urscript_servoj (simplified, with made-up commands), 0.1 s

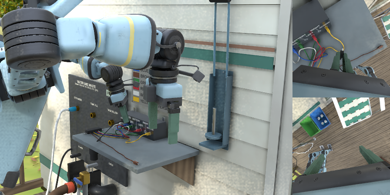R joints 37 113 -10 116 112 -84 20, 350 -480 286, 0 0 -100, 0 -100 0, 110. L joints 116 52 -106 119 73 -65 44, 480 206 115, 26 -13 -96, -45 -89 0, 10. Torso joints 438. Base. Camera -3 -1292 568, 35 91 -22, 93 -36 1
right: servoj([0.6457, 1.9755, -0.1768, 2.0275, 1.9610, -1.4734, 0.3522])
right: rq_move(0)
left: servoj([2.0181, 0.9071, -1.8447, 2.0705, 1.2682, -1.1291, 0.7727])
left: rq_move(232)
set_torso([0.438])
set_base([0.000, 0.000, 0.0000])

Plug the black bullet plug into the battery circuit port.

right: servoj([0.6414, 1.9743, -0.1759, 2.0269, 1.9591, -1.4724, 0.3524])
left: servoj([2.0404, 0.9408, -1.8591, 2.0201, 1.2564, -1.1623, 0.9181])
left: rq_move(255)
set_base([0.000, 0.000, 0.0001])
